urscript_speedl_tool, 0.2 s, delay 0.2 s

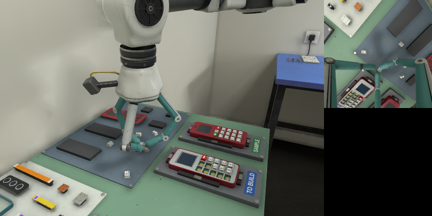R -45 290 380, -2 100 8, 23 -7 97, 13, tips 0 -12 167, 11 6 167, -12 6 167. Base. Camera 1105, 0 43 90, 100 1 0

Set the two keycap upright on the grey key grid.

speedl(in_tool([-0.116, 0.074, -0.022, -0.04, 0.15, 1.81]), a=5)
rq_move(240)
set_thumb([0.000, 0.000, 0.000])
set_index([0.000, 0.000, 0.000])
set_middle([0.000, 0.000, 0.000])
set_base([0.000, 0.000, 0.00])
